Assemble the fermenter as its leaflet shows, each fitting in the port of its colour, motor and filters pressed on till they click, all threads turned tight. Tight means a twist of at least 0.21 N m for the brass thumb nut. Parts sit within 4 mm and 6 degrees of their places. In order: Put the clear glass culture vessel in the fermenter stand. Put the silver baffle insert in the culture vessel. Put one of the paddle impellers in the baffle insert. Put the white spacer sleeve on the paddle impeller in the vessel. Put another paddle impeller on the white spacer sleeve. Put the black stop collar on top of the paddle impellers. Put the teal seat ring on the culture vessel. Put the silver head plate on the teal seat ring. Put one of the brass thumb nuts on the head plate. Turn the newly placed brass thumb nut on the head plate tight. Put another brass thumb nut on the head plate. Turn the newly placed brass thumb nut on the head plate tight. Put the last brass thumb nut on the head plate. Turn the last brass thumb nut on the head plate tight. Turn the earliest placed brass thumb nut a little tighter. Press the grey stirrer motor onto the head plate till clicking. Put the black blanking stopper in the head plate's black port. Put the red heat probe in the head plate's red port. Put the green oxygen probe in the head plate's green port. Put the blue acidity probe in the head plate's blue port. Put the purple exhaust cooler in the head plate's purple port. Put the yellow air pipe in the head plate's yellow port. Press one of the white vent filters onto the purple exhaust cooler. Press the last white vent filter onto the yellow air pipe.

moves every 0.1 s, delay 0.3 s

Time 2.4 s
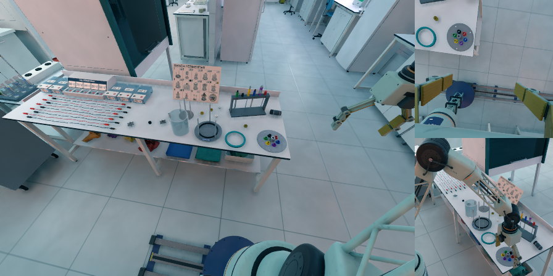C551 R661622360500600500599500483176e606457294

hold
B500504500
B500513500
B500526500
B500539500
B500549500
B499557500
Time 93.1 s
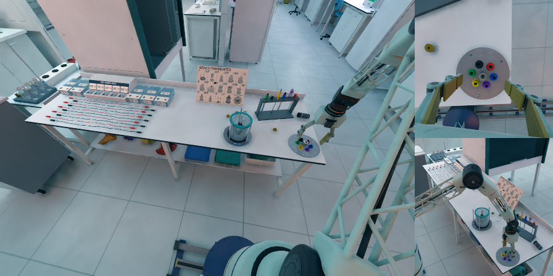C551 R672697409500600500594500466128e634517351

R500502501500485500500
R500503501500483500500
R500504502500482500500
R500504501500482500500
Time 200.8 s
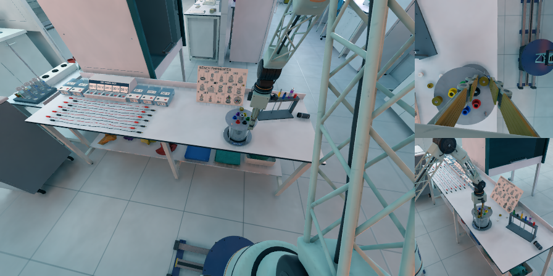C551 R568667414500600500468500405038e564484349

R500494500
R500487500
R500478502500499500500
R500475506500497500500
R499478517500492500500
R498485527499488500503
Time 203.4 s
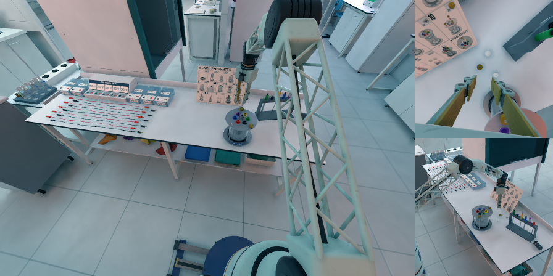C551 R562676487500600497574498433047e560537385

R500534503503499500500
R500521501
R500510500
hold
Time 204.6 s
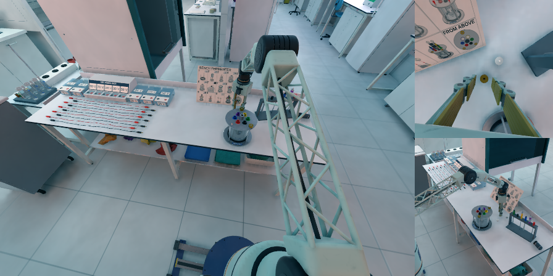C551 R562704493500600500580500440050e560559392

hold
hold
hold
hold
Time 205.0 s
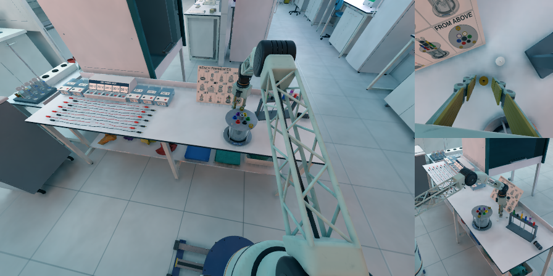C551 R562709493500600500580500440050e560563393

R500501500501500500460
hold
hold
hold
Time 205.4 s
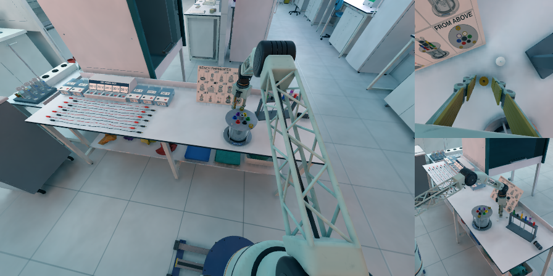C551 R562709493500600500580500440050e560563393

hold
hold
hold
hold
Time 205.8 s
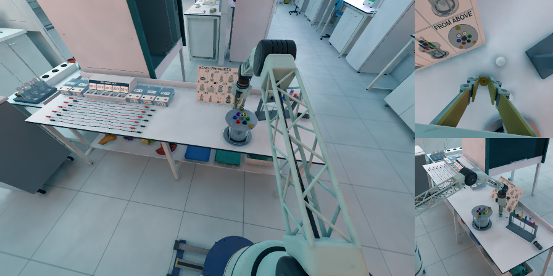C551 R562710493500600501580501440029e560562393

R500494500
R500486500
R500472499
R499461497499499500500
R498451493499497500500
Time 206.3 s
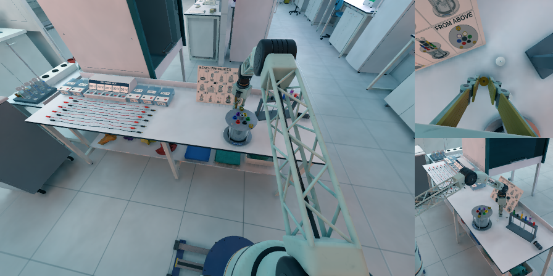C551 R562708493500600501580501440029e560562392

R496448489499494500500
R494448483498491500500
R493450477498489499500
R491454471498487499500
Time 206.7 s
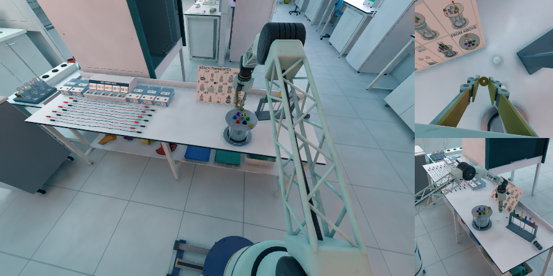C551 R562692491500600502582501443029e560549389

R489458466498484500500
R488464464497482500500
R488469462497482500500
R487475462497482500500
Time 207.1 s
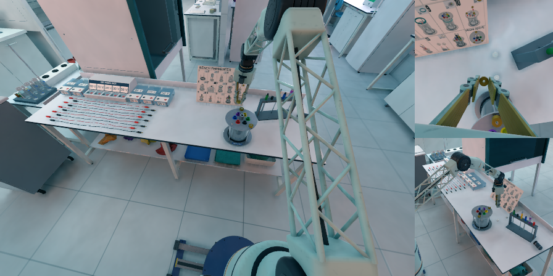C551 R558672481501600503590501457029e558528380

R488479461497481500500
R488483462497481500500
R487485461497481500500
R487487461497481500500
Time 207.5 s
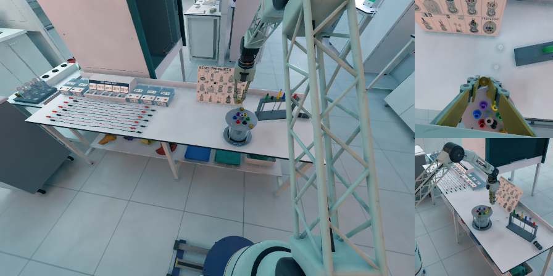C551 R554660466500600503598500482029e555508369

R487488461497482500500
R488489462498482500500
R488491461498481500500
R488493461498481500500
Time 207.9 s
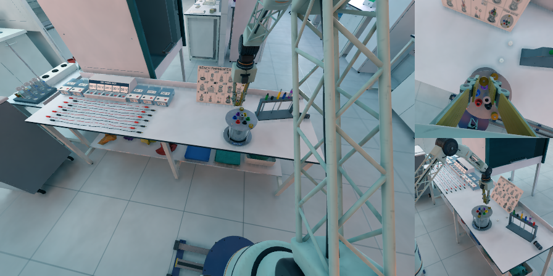C551 R549654450500600502600499510029e552495358

R488496462498482500500
R488500463498482500500
R488506465498483501500
R490516471498486501500
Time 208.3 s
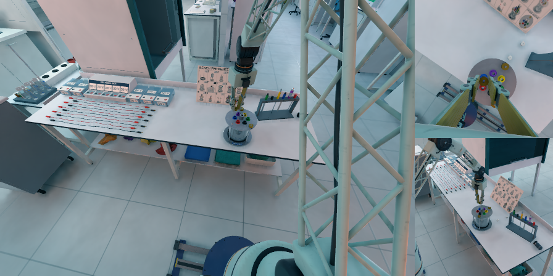C551 R544650433500600503593499536029e549484348

R494524479498490500500
R497523490498495500500
R499517497
R500508499
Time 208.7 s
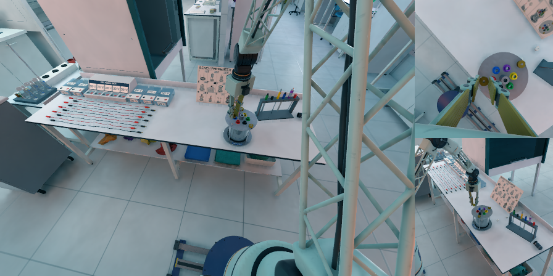C551 R540654420500600502583499556029e547479343

R500503500
hold
hold
hold
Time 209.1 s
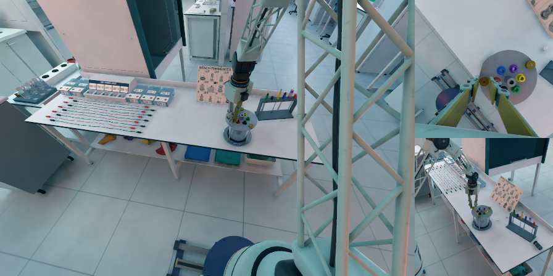C551 R539661418500600500582500558029e546482346

R500502500
R500504500
R500505500
R500505499
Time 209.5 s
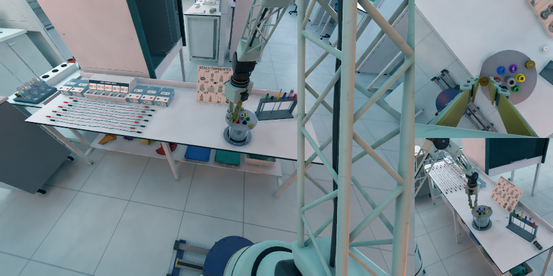C551 R539661418500600500582500558029e546482347

R500505499500500501500
R500505500
R500505500
R500505500
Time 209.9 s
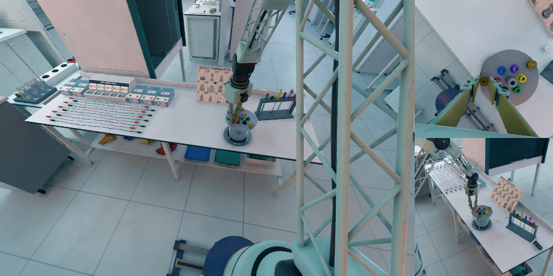C551 R539663418500600500582500558029e546483348

R500505500
R500504500
hold
R500501500
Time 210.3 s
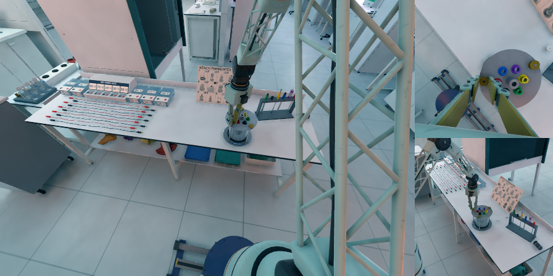C551 R539665418499600500582501558029e546485349

hold
hold
R500501500500517500500
R500501500500534500500
R500501500500542500500
